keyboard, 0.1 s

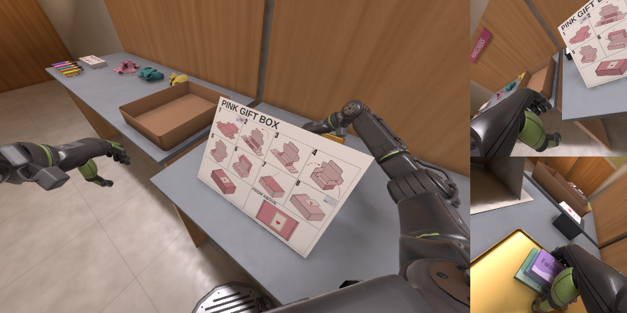R 300 489 541, -1 100 1, -86 -2 52, 84, tips 15 -3 125, 21 96 125, 4 96 125, -13 96 122, -28 96 106. L -308 338 280, 5 98 19, -27 19 -94, 50, tips 15 -14 124, 21 -79 126, 4 -80 125, -12 -79 121, -28 -82 109. Base. Camera 1357, 0 71 70, 100 0 0

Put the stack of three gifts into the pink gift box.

-
